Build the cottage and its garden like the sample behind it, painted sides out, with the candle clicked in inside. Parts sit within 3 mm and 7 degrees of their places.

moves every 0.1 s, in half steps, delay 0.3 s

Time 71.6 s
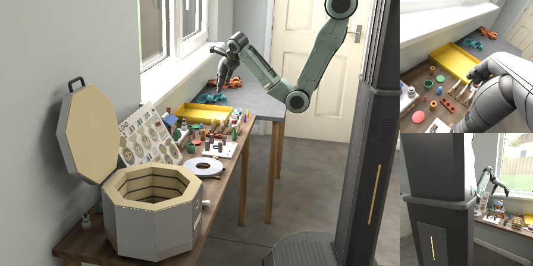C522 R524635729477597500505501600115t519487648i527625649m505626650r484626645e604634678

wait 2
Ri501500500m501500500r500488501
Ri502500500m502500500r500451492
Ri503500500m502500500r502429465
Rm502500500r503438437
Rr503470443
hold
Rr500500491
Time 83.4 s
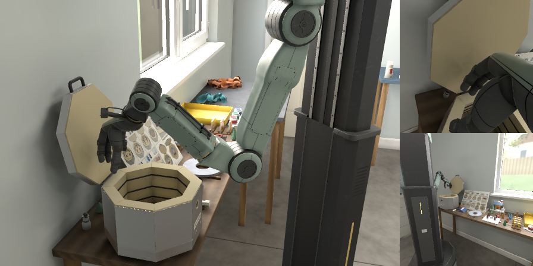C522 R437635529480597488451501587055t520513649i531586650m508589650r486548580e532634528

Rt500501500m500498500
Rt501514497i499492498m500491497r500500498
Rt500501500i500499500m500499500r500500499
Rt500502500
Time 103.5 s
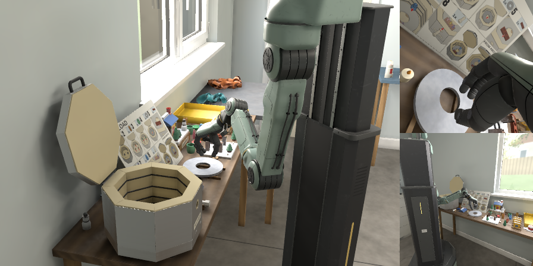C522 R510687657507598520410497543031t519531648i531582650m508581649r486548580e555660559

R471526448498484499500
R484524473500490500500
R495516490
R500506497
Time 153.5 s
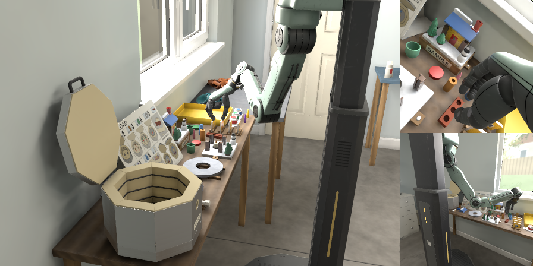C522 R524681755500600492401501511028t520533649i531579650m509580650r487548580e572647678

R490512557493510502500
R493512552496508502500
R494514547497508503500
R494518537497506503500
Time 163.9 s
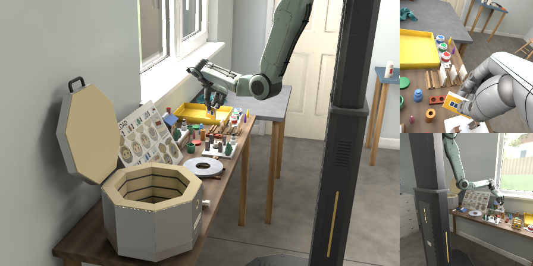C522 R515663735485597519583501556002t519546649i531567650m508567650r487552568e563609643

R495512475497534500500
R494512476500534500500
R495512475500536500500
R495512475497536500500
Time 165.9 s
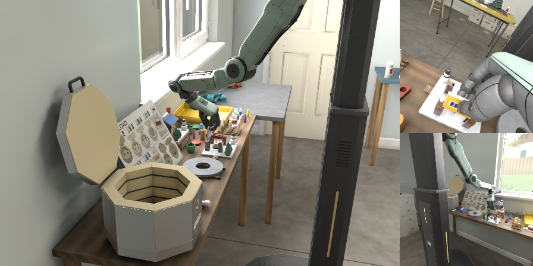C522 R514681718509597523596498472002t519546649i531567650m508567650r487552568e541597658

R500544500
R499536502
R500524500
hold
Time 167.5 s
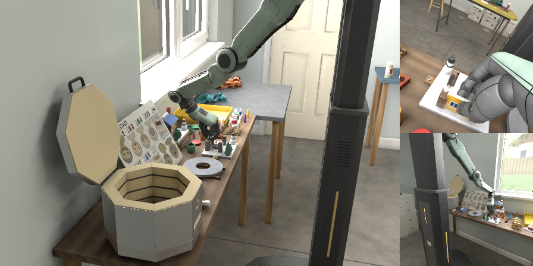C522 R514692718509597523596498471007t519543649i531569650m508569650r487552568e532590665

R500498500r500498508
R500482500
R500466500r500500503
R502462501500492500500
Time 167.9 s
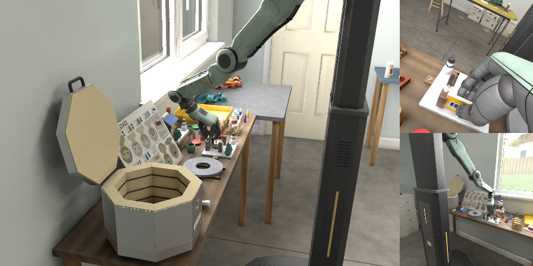C522 R514692718509597523596498471015t519539649i531573650m508573650r487549575e532590665

R503462508497482500500r500500501
R507468514496474502500
R509474521496466502500
R510480525496464499500
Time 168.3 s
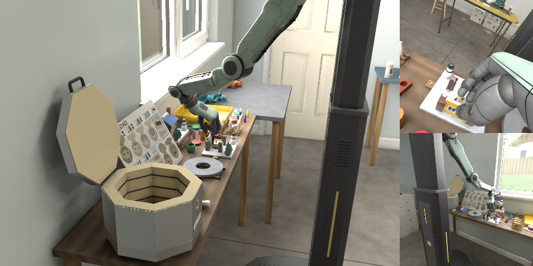C522 R514685718508597522597498476015t519539649i531573650m508573650r487549579e538595660

R509482526496464499500
R509486526496464499500
R508486525496464499500
R508488525496464499500
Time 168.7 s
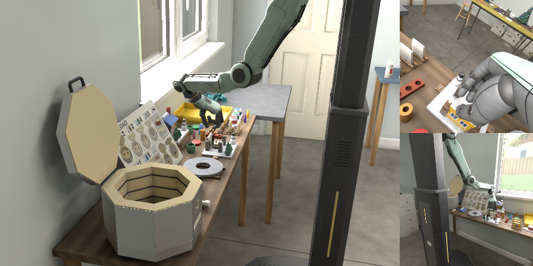C522 R515680723502598519600498500015t519539649i531573650m508573650r487548579e546601655

R509488523496464499500
R507488522497464500500
R507490522498466499500
R508490525497466497500
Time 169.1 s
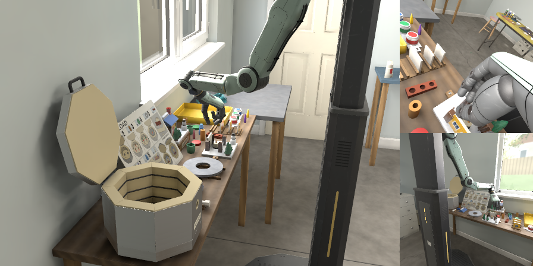C522 R517677728498599515596498528015t519539649i531573650m508573650r487548579e552604651

R506490524497464497500
R506490524497464497500
R507492522495466496500
R506490521497464497500
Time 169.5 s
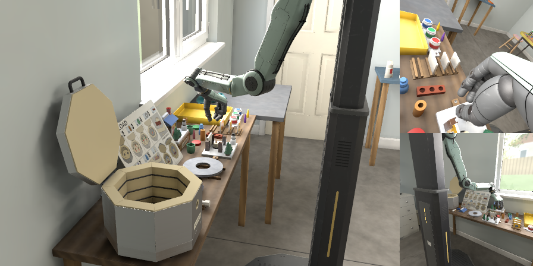C522 R518674733495599511585498553015t519539649i531573650m508573650r487548579e558607648

R506490521497464497500
R506492521497466497500
R506490524498466496500
R506492521498464496500
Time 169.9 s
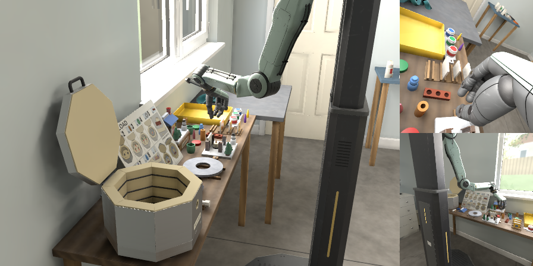C522 R520672738495600506567499574015t519539649i531573650m508573650r487548579e562609646

R506492521498464496500
R506492521498464496500
R506492521498464496500
R506492521500466494500
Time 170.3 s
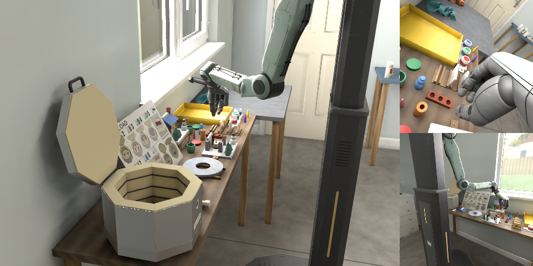C522 R521671743497600502544499590015t519539649i531573650m508573650r487548579e566610645

R506492521500466494500
R504492520500464497500
R504492520501464496500
R506492521501464496500
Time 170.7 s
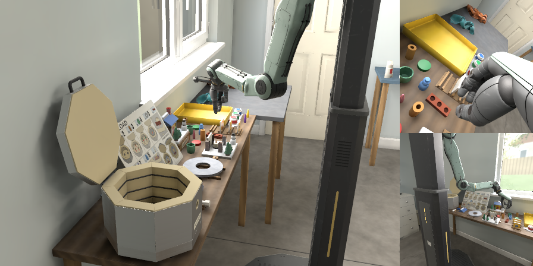C522 R522669748501600501518499598015t519539649i531573650m508573650r487548579e569610645

R507492522501464496500
R506492521501466496500
R506492521501466496500
R506492521501464496500
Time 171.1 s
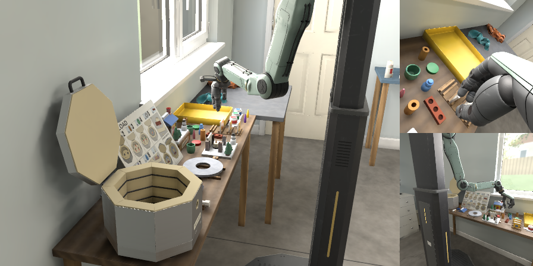C522 R524667752504600501490499600015t519539649i531573650m508573650r487548579e570610646

R506492521502464494500
R506492521502464494500
R507494522501464496500
R506494524503466497500
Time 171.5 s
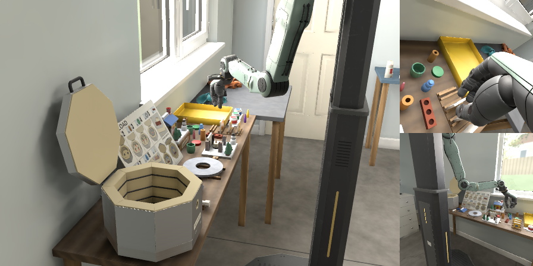C522 R525665757508600504464499593015t519539649i531573650m508573650r487548579e571609649

R506492524504466495500
R507492522504464495500
R507492522503464497500
R509494523503464497500
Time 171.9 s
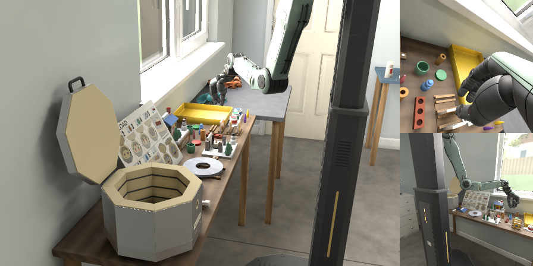C522 R527664762510599508440499580015t519539649i531573650m508573650r487548579e572608655

R509494526504464495500
R509496526505464497500
R509496526504464498500
R511498528504466498500
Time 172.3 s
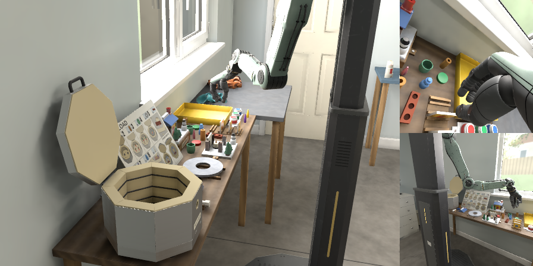C522 R528662768510599514420500560015t519539649i531573650m508573650r487548579e573605662

R509500529504468498500
R507506522504474498500
R504508511503482500500
R500508503501490498500
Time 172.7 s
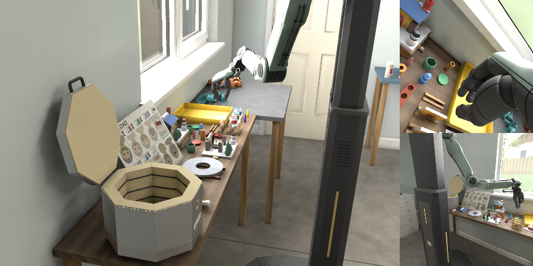C522 R530662774507598519407500537015t519539649i531573650m508573650r487548579e573601671

hold
R501500498
R501500498
hold
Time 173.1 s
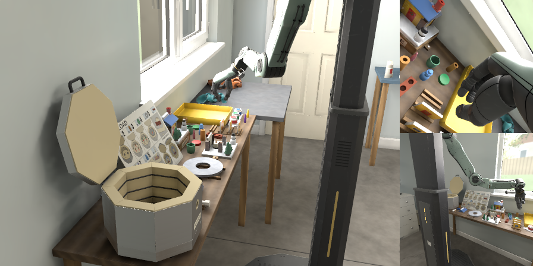C522 R531663777506597522403500525015t519539649i531573650m508573650r487548579e574598677

R500504500
R500516500e502516501
R500532500e500534500
R500544500e500542500
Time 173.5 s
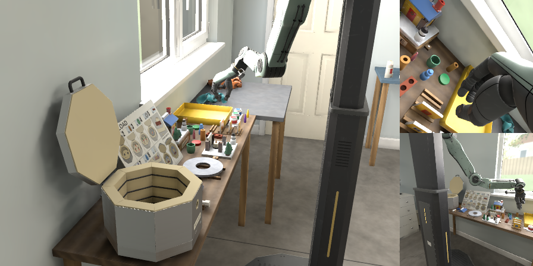C522 R531663777506597522403500526015t519539649i531573650m508573650r487548579e574598677

R500552500e500540503
R500546500e500538503
R500538500e500538500
R500534500e500540500
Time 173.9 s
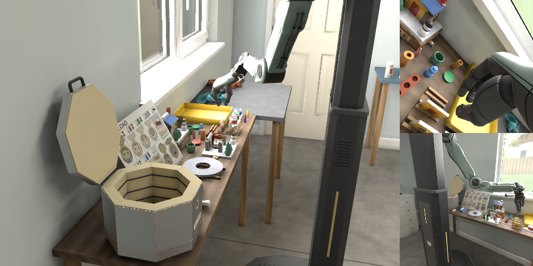C522 R531672777506597522403500526015t519539649i531573650m508573650r487548579e574604677

R500538500e500542500
R500542500e500542500
R500540500e500542500
R500528500e501542498
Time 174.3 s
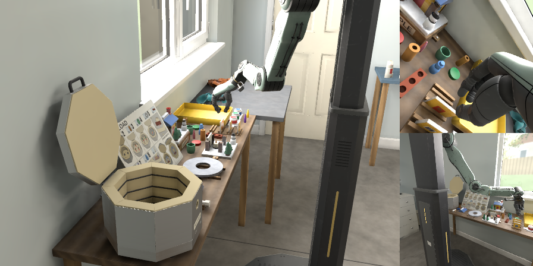C522 R531681777506597522403500526015t519539649i531573650m508573650r487548579e574612677

R501514498e501528498
hold
hold
R498500499
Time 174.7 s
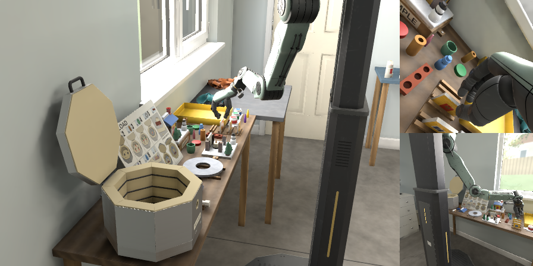C522 R531688777506597522403500526015t519539649i531573650m508573650r487548579e574622677

hold
hold
R500512500
R502524501499498502500
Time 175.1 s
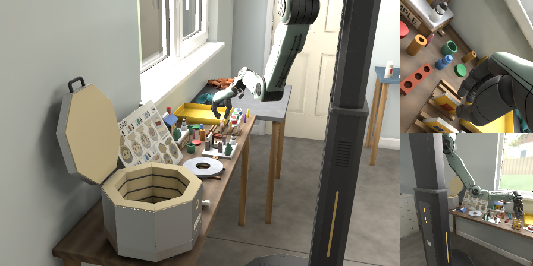C522 R531688777506597522403500526015t519539649i531573650m508573650r487548579e574623677

R502528501
R502526501
R500518500
hold
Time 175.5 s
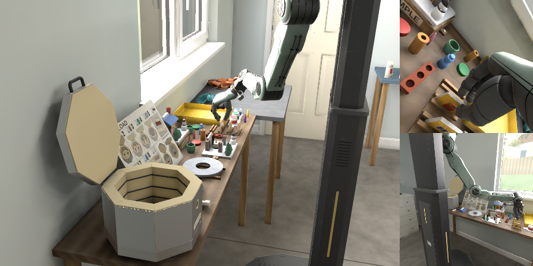C522 R531691777505598522403500525015t519539649i531573650m508573650r487548579e574622678

hold
Rt500502500i500498500m500499500
Rt500506500i500494500m500496500
Ri500494500m500495500
Rt500506499i500493499m500495500
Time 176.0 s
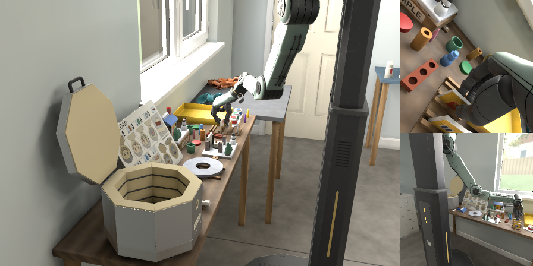C522 R531694777505598521403499525015t519539649i531573650m508573650r487548579e574622679

Rt500506499i500493499m500495500
Rt500501499i500499499m500498500
Rt501506498i499497499m500499499
Rt501511497i498495498m499497498r500500497
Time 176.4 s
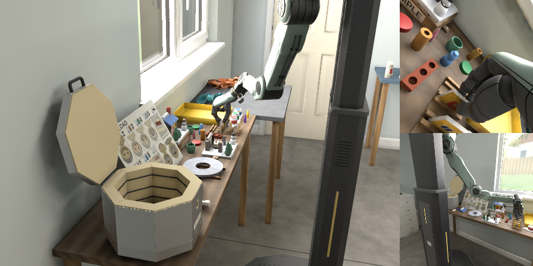C522 R531694777505598521403499525005t519544649i531567651m508568650r487548579e574622679

R500498500t501515495i498493497m499495497r500500496
R500482500
R500462497i499492497m500494497r500500497
R500448482r500500497
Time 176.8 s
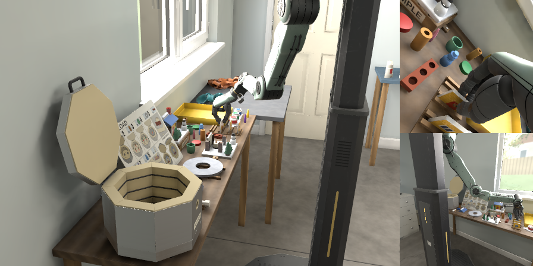C522 R531695777505598521403499525004t519544649i531567650m508567650r487548579e574622679

R500442460r500500497
R498446441t502513496i498493498r500501497
R497456424r500501497
R496468410
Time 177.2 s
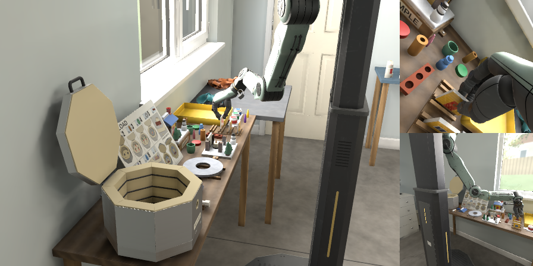C522 R531687775505597522403499525002t519545648i531566650m508567650r487549574e574623676

R497474402r500501497
R498478398
R498482395
R496488394r500501498
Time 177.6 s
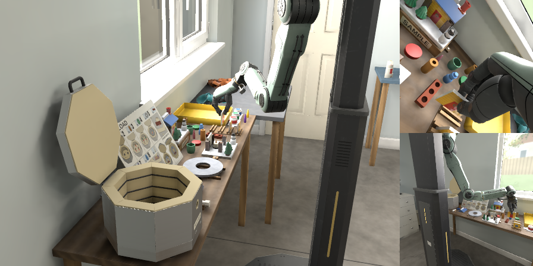C522 R531677760505597522403499525002t519545648i531566650m509567650r487550571e576631661

R496492394
R496500397
R498512404
R498524422
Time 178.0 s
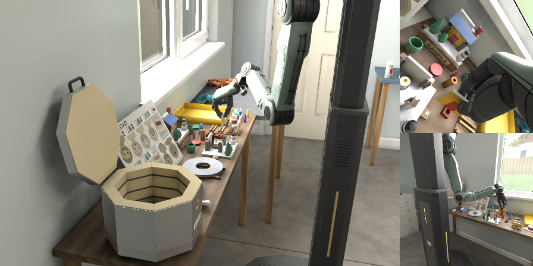C522 R530673737505597522403499525002t519545648i531566650m509567650r487551568e579637641

R499532455
R500528482
R500516494
hold
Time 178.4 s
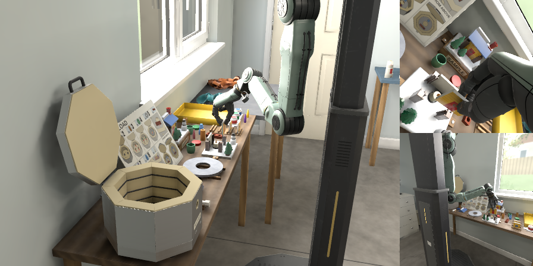C522 R530675716505597522403499525002t519545648i531566650m509567650r487551567e584638622

R500500500
hold
R500500500499502502500
R500504500499506504500
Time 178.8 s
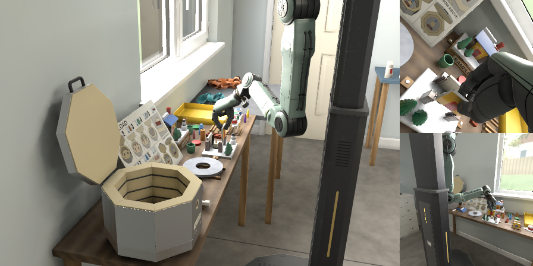C522 R530679714505598522403500525002t519545648i531566650m509567650r487551567e585638619

R501506498499508507500
R501508498500506506500
R501514498
R500522500
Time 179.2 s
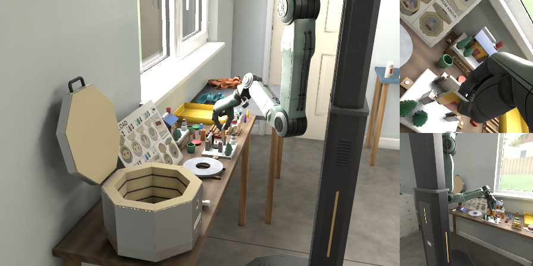C522 R530679714504598521404498527002t519545648i531566650m509567650r487551567e585638619

R500532500
R500542500
R500544500
R500534500
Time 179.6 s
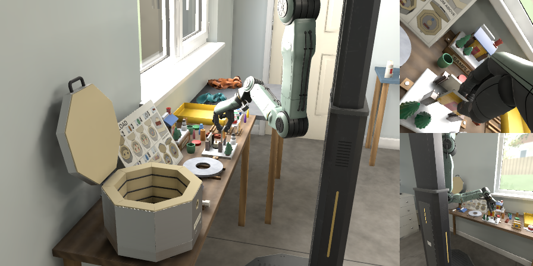C522 R530682714502598521405496530002t519545648i531566650m509567649r487551567e586638617

R500522500
hold
hold
hold
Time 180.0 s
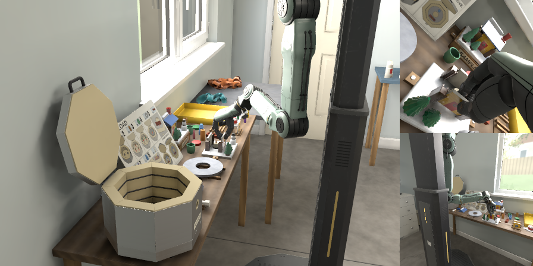C522 R530691714502598521405496529002t519545648i531566650m509567650r487551567e586638616

Rt501508498i499496499m499496499
Rt500501500i500499500m500499500
Rt500499500i500501500m500501500
hold
Rt500499499i500501499m500501499
Ri500501500m500501500
Rt500496500i500505500m500504500
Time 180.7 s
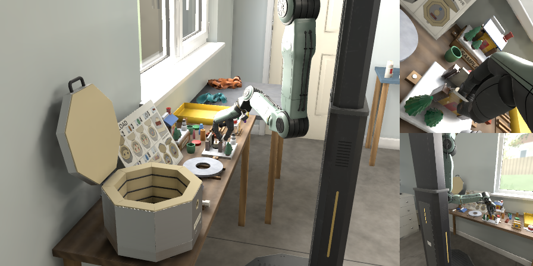C522 R530692714502598521405496529005t519544649i531567651m509568650r487551567e586638616

Rm500504500
Ri500504500r500499502
Rm500501500r500499506
R500494500r500497508
